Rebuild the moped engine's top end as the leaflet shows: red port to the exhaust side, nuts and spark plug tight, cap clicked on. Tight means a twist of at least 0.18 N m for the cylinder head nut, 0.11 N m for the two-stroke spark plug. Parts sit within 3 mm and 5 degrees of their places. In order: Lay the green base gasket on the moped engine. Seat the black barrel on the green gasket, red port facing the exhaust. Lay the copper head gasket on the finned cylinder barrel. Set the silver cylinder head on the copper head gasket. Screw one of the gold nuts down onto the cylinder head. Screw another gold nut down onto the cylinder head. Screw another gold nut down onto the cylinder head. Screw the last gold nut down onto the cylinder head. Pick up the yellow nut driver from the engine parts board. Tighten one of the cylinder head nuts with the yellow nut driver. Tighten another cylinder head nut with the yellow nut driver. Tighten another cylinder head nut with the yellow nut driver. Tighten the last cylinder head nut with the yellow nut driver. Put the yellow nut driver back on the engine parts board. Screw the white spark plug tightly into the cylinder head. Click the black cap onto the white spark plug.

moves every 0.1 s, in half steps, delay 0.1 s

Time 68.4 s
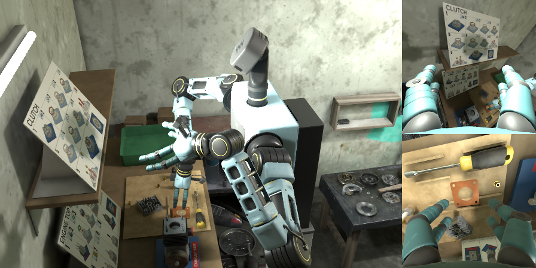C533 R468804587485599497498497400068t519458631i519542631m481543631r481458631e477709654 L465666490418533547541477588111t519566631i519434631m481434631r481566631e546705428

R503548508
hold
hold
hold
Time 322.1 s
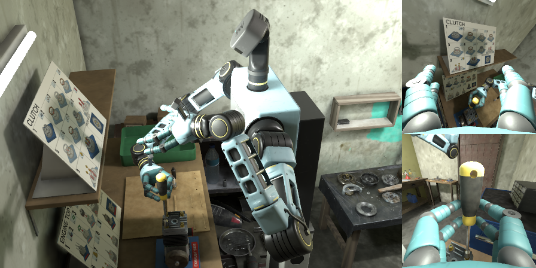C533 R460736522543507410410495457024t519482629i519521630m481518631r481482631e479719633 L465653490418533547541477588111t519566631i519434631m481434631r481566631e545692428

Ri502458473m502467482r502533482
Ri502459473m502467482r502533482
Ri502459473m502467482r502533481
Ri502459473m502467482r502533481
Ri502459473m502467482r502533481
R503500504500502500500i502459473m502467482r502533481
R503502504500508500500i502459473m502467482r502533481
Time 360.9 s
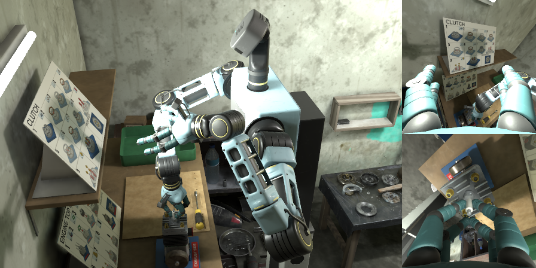C533 R469768532506599509417500555006t518489631i519512631m481506630r481495630e462698602 L465653490418533547541477588111t519566631i519434631m481434631r481566631e545692428

R512498488500626500500e509526509
R507498493500580500500
hold
hold
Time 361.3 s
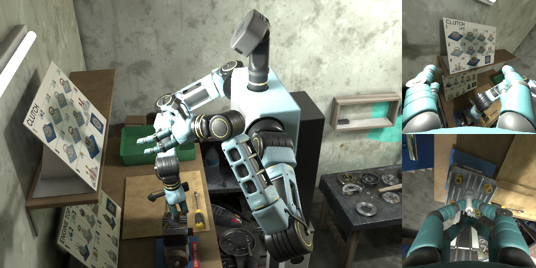C533 R471768530510599504466500594006t518489631i519512631m481506630r481495630e464702603 L465653490418533547541477588111t519566631i519434631m481434631r481566631e545692428

R502498502498504502500
hold
hold
R503498504500500500500
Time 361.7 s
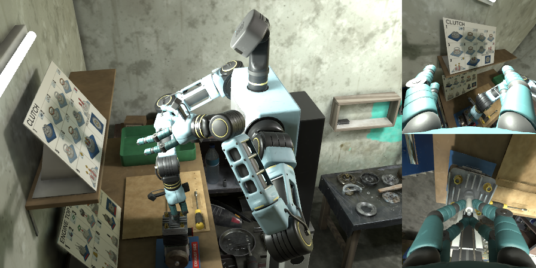C533 R471768529509600503469500595006t518489631i519512631m481506630r481495630e464703604 L465653490418533547541477588111t519566631i519434631m481434631r481566631e545692428

R503498504500498500500
R501498506500488500500t501509496i500485494m500490495r500510495
R499496508500472500500t501501499i500496498m500501499r500499499
R496496513500432500500t500496500i500503500m500509501r500491501
R492496515500390500500t500496500i500504500m500509501r500491501
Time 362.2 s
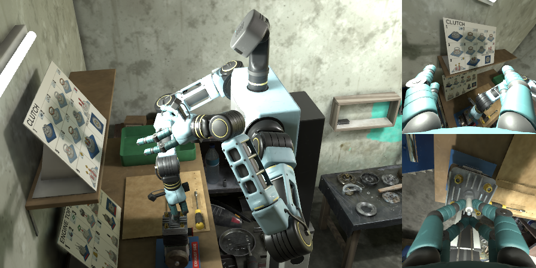C533 R471768530509599504464500593007t519489631i519511631m481506630r481494630e464702604 L465653490418533547541477588111t519566631i519434631m481434631r481566631e545692428

R486498516500360500500t500496500i500505500e488466490
R484498514500348500500t500498500i500503500e488464488
R481498511500344500500i500501500e488462490
R481498507500342500500t500501500r500499500e489464494
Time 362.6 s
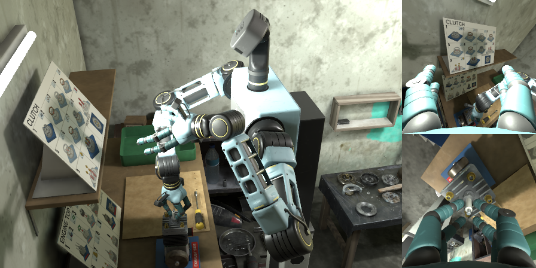C533 R469767532505599509414500550016t519484631i519516631m481515631r481486631e462698602 L465653490418533547541477588111t519566631i519434631m481434631r481566631e545692428

R480498503500340500500e491468491
R480500499500340500500e491468495
R481500493500340500500e493470493
R484498488500342500500e493470495
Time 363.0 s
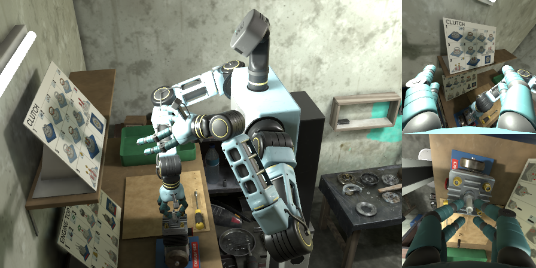C533 R465767532496600509407500464015t519485631i519516631m481515631r481485631e460693601 L465653490418533547541477588111t519566631i519434631m481434631r481566631e545692428

R488498484500342500500e495476493
R493498481500342500500e495476495
R497498480500340500500e495476497
R503498479500340500500e496476499
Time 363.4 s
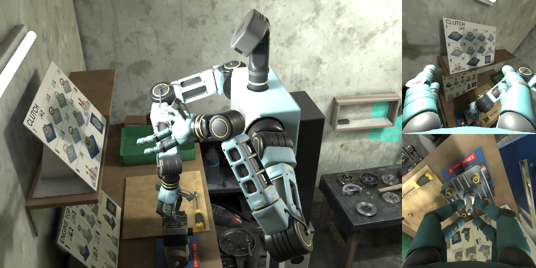C533 R462767530491600503469500405015t519485631i519516631m481515631r481485631e459688600 L465653490418533547541477588111t519566631i519434631m481434631r481566631e545692428

R507498481500340500500e497482496
R512500482500342500500e498484498
R516500486500342500500e498486500
R521500489500342500500e498486500
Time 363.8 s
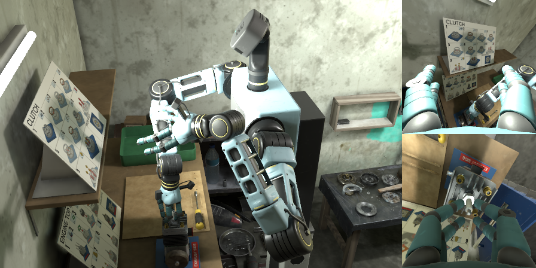C533 R463767526492600495555500416015t519485631i519516631m481515631r481485631e459685600 L465653490418533547541477588111t519566631i519434631m481434631r481566631e545692428

R523498493498340500500e499492496
R524498497498340500500e499492496
R525498502500340500500e500494498
R523500509500342500500e500494498
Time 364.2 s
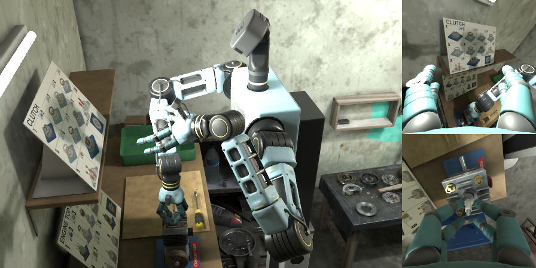C533 R467767524500600490600500501015t519485631i519516631m481515631r481485631e459683599 L465653490418533547541477588111t519566631i519434631m481434631r481566631e545692428

R522500513500342500500e501500494
R518500516500350500500e501496492
R514500512500390500500
R507500509500438500500
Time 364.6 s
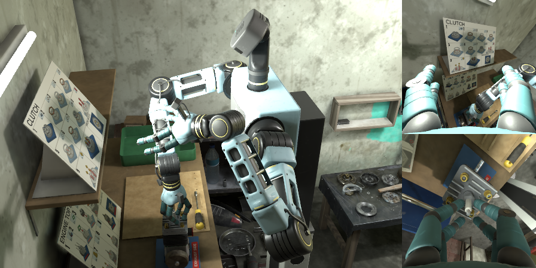C533 R470767525507600494571500570015t519485631i519516631m481515631r481485631e459682599 L465653490418533547541477588111t519566631i519434631m481434631r481566631e545692428

hold
hold
hold
hold
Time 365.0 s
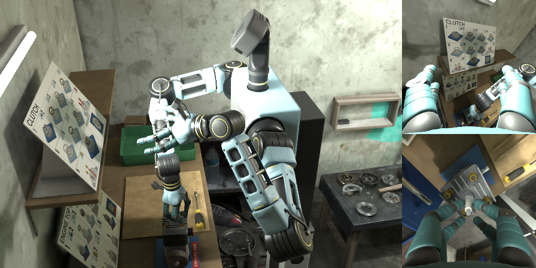C533 R471768526509600496550499587015t519485631i519516631m481515631r481485631e459682598 L465653490418533547541477588111t519566631i519434631m481434631r481566631e545692428

Rt500504500i500495500m500495500r500505500
hold
Rt500505500i500495500
Rt500499500i500495500m500495500r500505500
Ri500499500m500495500r500505500
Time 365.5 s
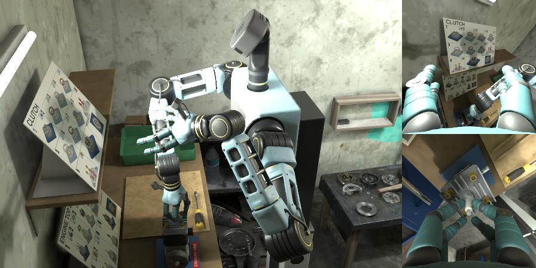C533 R471768526509600496550499587009t519488631i519512631m481511631r481489631e459682598 L465653490418533547541477588111t519566631i519434631m481434631r481566631e545692428

Rr500505500
Rt500501500i500498499r500502500
Rt500506498i500491496m500494497r500506497
Rt500511496i500484493m500487493r500513493
Rt500513494i500479490m500482490r500518490
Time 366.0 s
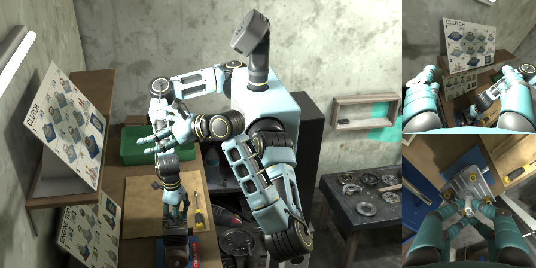C533 R471768526509600496550499587007t519488631i519511631m481507631r481494631e459682598 L465653490418533547541477588111t519566631i519434631m481434631r481566631e545692428

R500498500498526500500
R495498493498572500500
R488498490500618500500
R484498490500644500500e500500500
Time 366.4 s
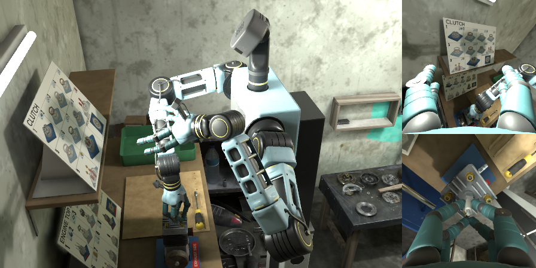C533 R470768525507600494567500574006t519488631i519510631m481506630r481495630e459682599 L465653490418533547541477588111t519566631i519434631m481434631r481566631e545692428

R481498493500656500500
R479498497500658500500
R478498503500660500500
R479498509500660500500
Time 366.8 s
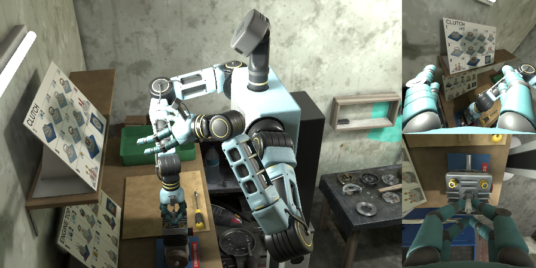C533 R466768524499600491599499487006t519488630i519510631m481506630r481495630e459683599 L465653490418533547541477588111t519566631i519434631m481434631r481566631e545692428

R482498513500660502500e502508498
R484498518500658502500e502508498
R487498522500658502500e502510500
R491498523500658500500e502514502
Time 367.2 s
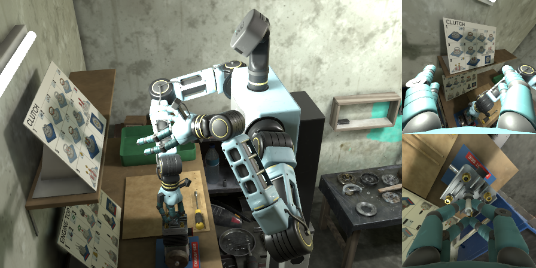C533 R463768526492600495552500415006t519489630i519510631m481506630r481495630e459685600 L465653490418533547541477588111t519566631i519434631m481434631r481566631e545692428

R498498527500660500500e503516504
R502498526500660500500e504520499
R508498525500660500500e504522501
R514498524500658500500
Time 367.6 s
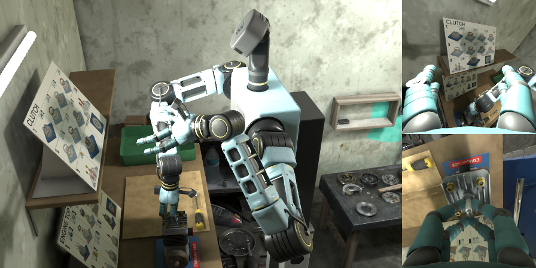C533 R462768529491600502477500403005t519489630i519510631m481506630r481495630e459687600 L465653490418533547541477588111t519566631i519434631m481434631r481566631e545692428

R517498522500658500500
R521498517500658500500
R524498513502660500500e508530501
R525498508502660500500e508528503
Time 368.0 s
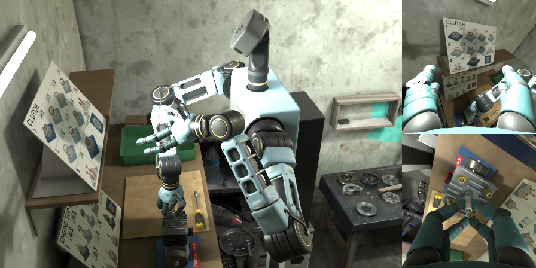C533 R465768532496600508410500457005t519489630i519510631m481506630r481495630e460692601 L465653490418533547541477588111t519566631i519434631m481434631r481566631e545692428

R527498502500660500500e509528505
R526498498500658500500e509530507
R523498493500658500500e511532508
R521498489500658500500e511532508
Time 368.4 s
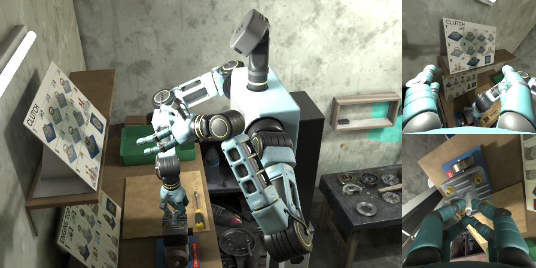C533 R469768532505599509415500553005t519489630i519510631m481506630r481495630e462698602 L465653490418533547541477588111t519566631i519434631m481434631r481566631e545692428

R516498488500632500500
R511498492500586500500
hold
hold
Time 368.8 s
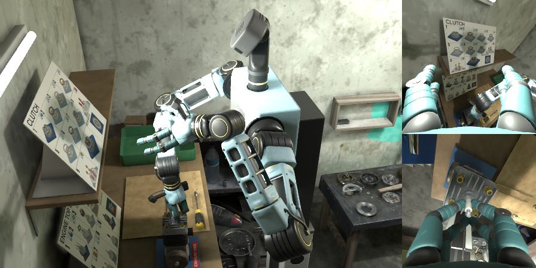C533 R471768530509599505457500590005t519489630i519510631m481506630r481495630e463701603 L465653490418533547541477588111t519566631i519434631m481434631r481566631e545692428

hold
hold
R503498504498488500500t500508497i500484493m500488494r500512494
R503496506498470500500t500503499i500495498m500496498r500504498
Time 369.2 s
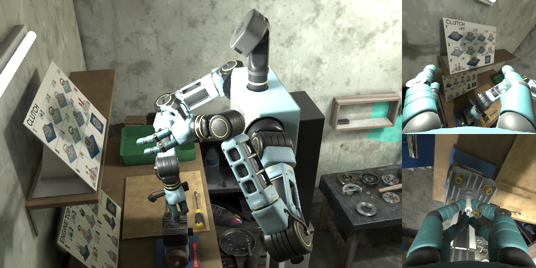C533 R471768530509599505460500592005t519489630i519510631m481506630r481495630e463702603 L465653490418533547541477588111t519566631i519434631m481434631r481566631e545692428

R499496510500430500500t500499500i500501500m500501500r500499500
R494496515500390500500t500497500i500503500m500503500r500497500e491474491
R488498516500360500500t500496500i500503500m500503500r500497500e488466490
R482498513500348500500t500497500e488464490
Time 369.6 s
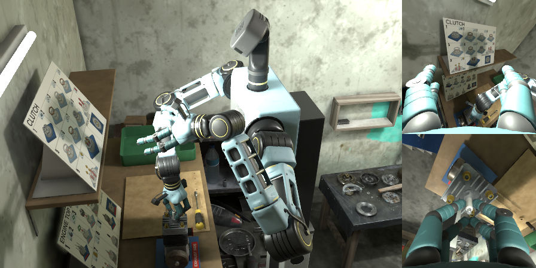C533 R470767532506599508420500560012t519486631i519514632m481508630r481492630e462698603 L465653490418533547541477588111t519566631i519434631m481434631r481566631e545692428

R479500509500342500500t500501500i500501499e489464492
R478500503500342500500i500500499
R478498499500340500500i500501500m500504500r500496500
R479498495500342500500
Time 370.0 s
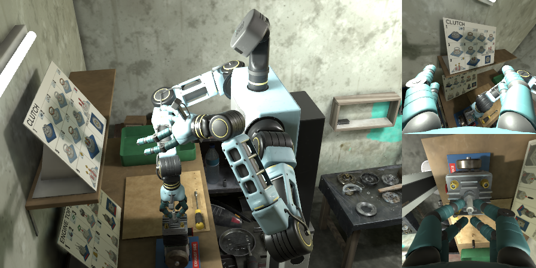C533 R466768532499599510401500487012t519486631i519515631m481510630r481491630e461694601 L465653490418533547541477588111t519566631i519434631m481434631r481566631e545692428

R482498490500342500500t500499500m500504500r500495500e493470495
R486498486500342500500e493470495
R489498483500340500500m500502501e493470497
R495500482500340500500t500499501r500499501e495474495
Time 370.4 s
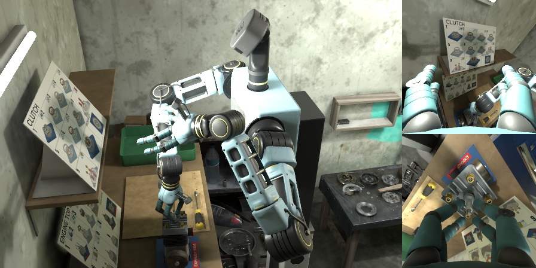C533 R463767530491600505448500415014t519486631i519515631m481514630r481486630e460690600 L465653490418533547541477588111t519566631i519434631m481434631r481566631e545692428

R501498480500340500500e496476499
R505498481500342500500t500499500e497480494
R509498480500342500500e497482496
R514500484500342500500e498484498
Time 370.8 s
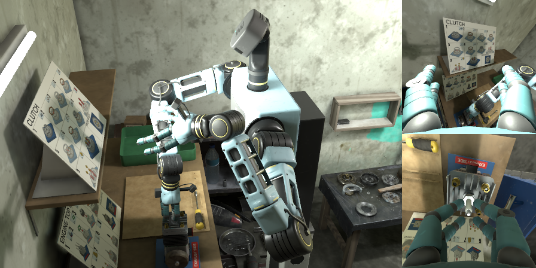C533 R463767527491600497534500406015t519485631i519515631m481515631r481485631e459686600 L465653490418533547541477588111t519566631i519434631m481434631r481566631e545692428

R518500487498340500500e498488500
R521498491498340500500e498488500
R521498495500340500500
R524498501500342500500
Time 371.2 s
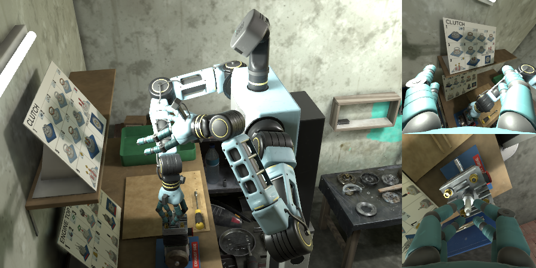C533 R466767524497600491594500467015t519484631i519515631m481515631r481485631e459683600 L465653490418533547541477588111t519566631i519434631m481434631r481566631e545692428

R525498504500342500500
R523500509500342500500e501498494
R520500515500340500500e501496492
R517500518500348500500e501494492
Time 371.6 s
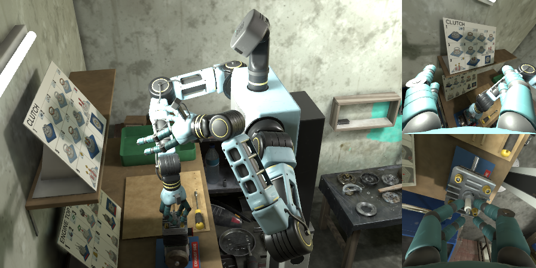C533 R469767524505600492585500552015t519484631i519515631m481515631r481485631e459683599 L465653490418533547541477588111t519566631i519434631m481434631r481566631e545692428

R512500514500390498500
R507500509498438498500
hold
hold
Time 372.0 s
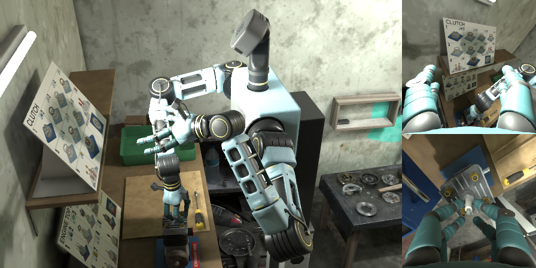C533 R471768526509599496542499591015t519484631i519515631m481515631r481485631e459682598 L465653490418533547541477588111t519566631i519434631m481434631r481566631e545692428

hold
hold
Rt500504501i500494500m500495500r500506500
hold
Rt500505500i500494500m500494500r500506500
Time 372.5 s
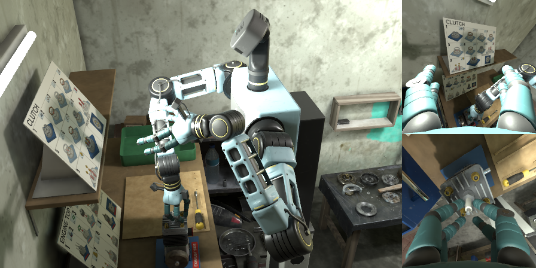C533 R471768526510599496540500591011t519486631i519513632m481513631r481487631e459682599 L465653490418533547541477588111t519566631i519434631m481434631r481566631e545692428

Rt500501500i500499500m500494500r500506500
Rt500501499i500499499m500494500r500506500
Rt500504499i500494498m500497499r500503499
Rt500509497i500487495m500491495r500509495
Rt500513495i500480491m500484491r500516491
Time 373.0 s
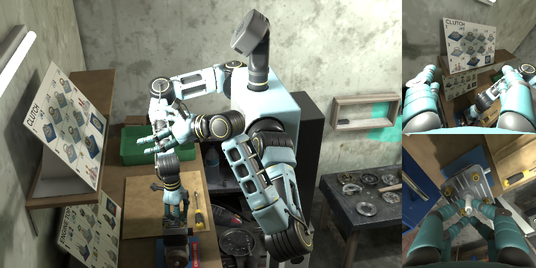C533 R471768526510599496541500591007t519488632i519511632m481507631r481493632e459682599 L465653490418533547541477588111t519566631i519434631m481434631r481566631e545692428

R500498500500526502500t500514493i500478489m500483490r500518489
R493500495500570502500t500514493m500483490
R489500492500612500500r500517490e500502500
R484498490500638500500m500483491e500502500
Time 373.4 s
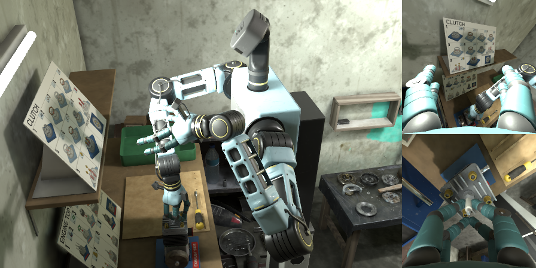C533 R470768525508600494565500576005t519489631i519510631m481506630r481495630e459683599 L465653490418532547541477588111t519566631i519434631m481434631r481566631e545692428

R481498493500648500500e500500500
R479498497500652500500e500502500
R478498503500654500500e500504502
R479498507500654500500e500506502
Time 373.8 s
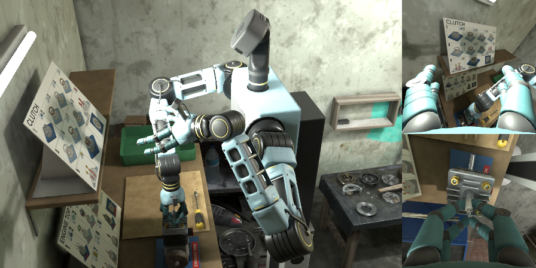C533 R467768523501600490600499503005t518489631i519510631m481506630r481495630e459683599 L465653490418533547541477588111t519566631i519434631m481434631r481566631e545692428

R480498513500652500500e501508504
R482498517500652502500e502510498
R487498520500652502500e502512500
R489498524500652502500e502514500
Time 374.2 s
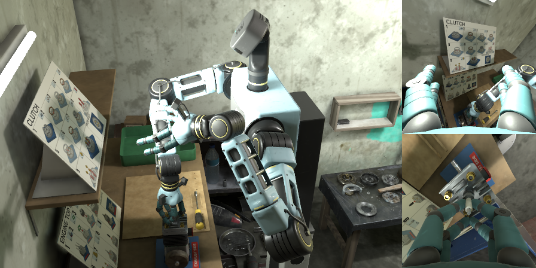C533 R464768524494600492575499434005t518489631i519510632m481506630r481495630e459684600 L465653490418533547541477588111t519566631i519434631m481434631r481566631e545692428

R496498525500652500500e502514502
R500498526500652500500e504520497
R504498526500654500500e504520499
R510498525500654500500e504522501
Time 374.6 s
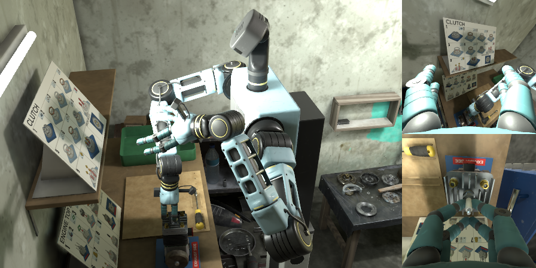C533 R462768528490600499500499400005t518489631i519510632m481506630r481495630e459686600 L465653490418533547541477588111t519566631i519434631m481434631r481566631e545692428

R514498524500652500500e505524503
R517498520500652500500e506526501
R521498517500652500500e507528503
R524498513500652500500e508532503
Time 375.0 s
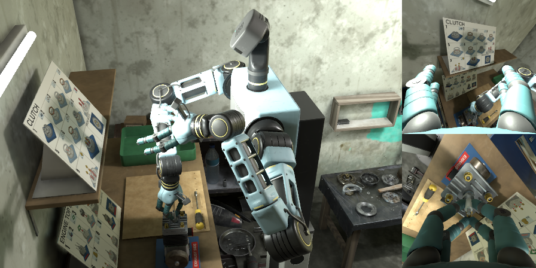C533 R464768532494600508418499443005t518489631i519510632m481506630r481495630e460691601 L465653490418533547541477588111t519566631i519434631m481434631r481566631e545692428

R525498506500652500500e509532505
R525498502500652500500e509530505
R524498499500652500500e509530507
R523498493500652500500e509530507
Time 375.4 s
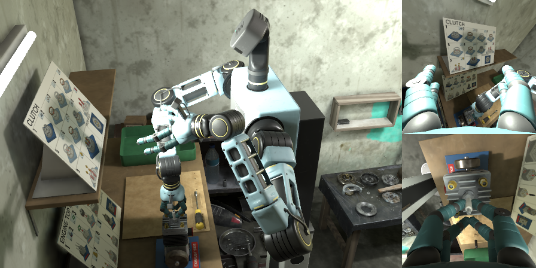C533 R467768533501600510401499513005t518489631i519510631m481506630r481495630e461695601 L465653490418533547541477588111t519566631i519434631m481434631r481566631e545692428

R521498489500652500500e509530509
R516498486498652500500e511532508
R512498486498628500500e509526509
R507498491498582500500
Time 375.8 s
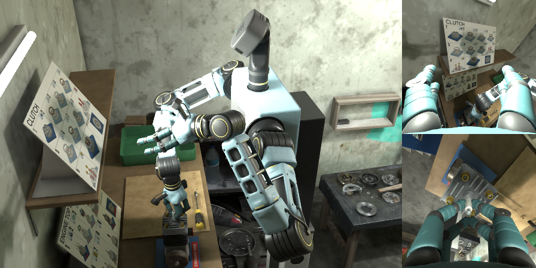C533 R471768531508600506444499583005t518489631i519510631m481506630r481495630e463700603 L465653490418533547541477588111t519566631i519434631m481434631r481566631e545692428

hold
hold
hold
R500498502500500500500
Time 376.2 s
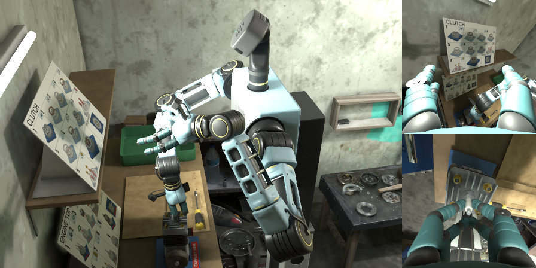C533 R471768530509600504468500595005t518489631i519510632m481506630r481495630e463702604 L465653490418533547541477588111t519566631i519434631m481434631r481566631e545692428

hold
hold
R499498504500488500500t500510496i499483492m500487493r500513493
R497498507498472500500t500503499i500494498m500496498r500504498
R494496511498434500500t500499500i500501500m500501500r500499500
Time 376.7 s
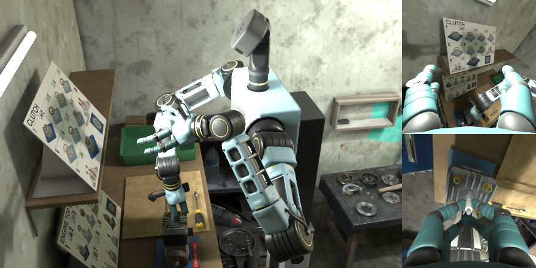C533 R471768530509599504465499594005t518489631i519510632m481506630r481495630e463702603 L465653490418533547541477588111t519566631i519434631m481434631r481566631e545692428

R490496514498398500500t500497500i500503500m500503500r500497500
R486498514500370500500t500496500i500505500m500505500r500496500e490470489
R486498514500360500500e490468485
R484498512500356500500m500505500r500495500e490466487
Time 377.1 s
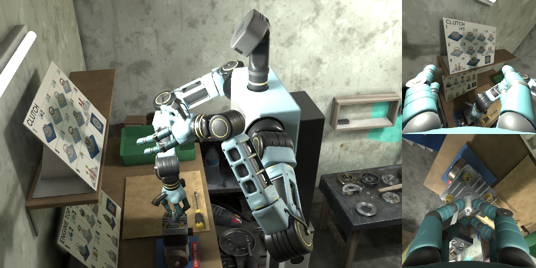C533 R469768532505600508416500554014t518484631i519515632m481510630r481491630e462698602 L465653490418533547541477588111t519566631i519434631m481434631r481566631e545692428

R483498509500356500500t500501499i500501499r500495500e491470491
R482498505500356500500m500503500r500495500e492472489
R482500501500356500500t500501500m500502501e493472491
R483500494500356500500e493472493
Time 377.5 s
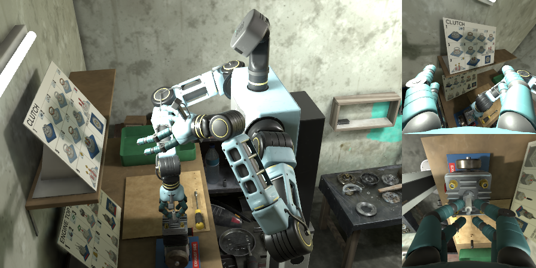C533 R466768533498600510403500476014t518485631i519515631m481514631r481486631e460693601 L465653490418533547541477588111t519566631i519434631m481434631r481566631e545692428

R483498492500356500500e493472495
R486498488500356500500m500501500e495476495
R490498485500356500500e495476497
R493500483500354500500e496476499
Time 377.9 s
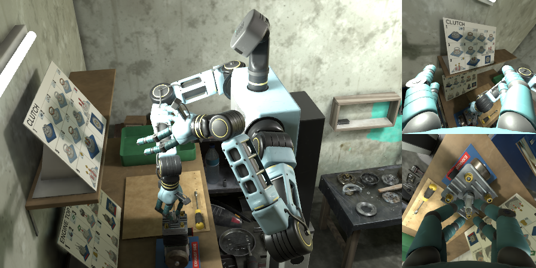C533 R463768531492600506442500419014t518485631i519515631m481515631r481485631e460690600 L465653490418533547541477588111t519566631i519434631m481434631r481566631e545692428

R497498482500354500500e496478499
R501498482500356500500e497482496
R506498483500356500500e498484498
R510500484500356500500e498486500
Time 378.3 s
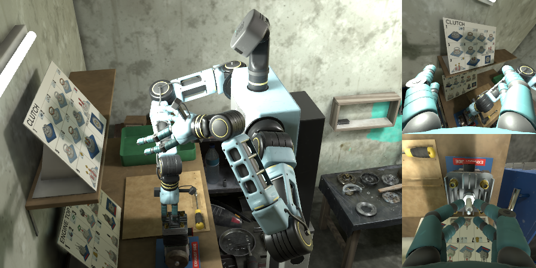C533 R462768527491600498519500402014t518485631i519515631m481515631r481485631e459686600 L465653490418533547541477588111t519566631i519434631m481434631r481566631e545692428

R514500486498356500500e498486498
R516500488498356500500
R519500491498364500500
R514500496500400500500
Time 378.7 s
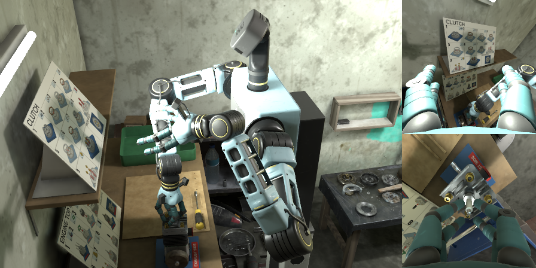C533 R464768524495600492584500446014t518485631i519515631m481516631r481485631e459684599 L465653490418533547541477588111t519566631i519434631m481434631r481566631e545692428

R508500499500444500500
hold
hold
hold
